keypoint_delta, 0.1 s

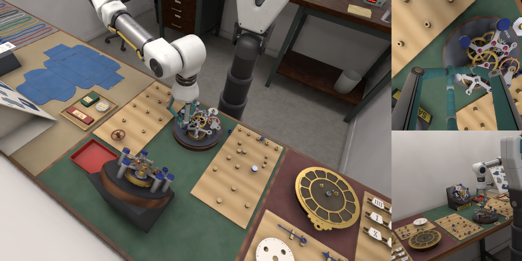R 3 615 501, 0 100 1, 98 1 -21, 4, tips 0 2 195, 0 8 197, -2 -15 192. Camera 1547, 6 79 61, 100 -8 0

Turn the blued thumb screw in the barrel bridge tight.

R500500500470500506530500493t500514493i476480485m526501490
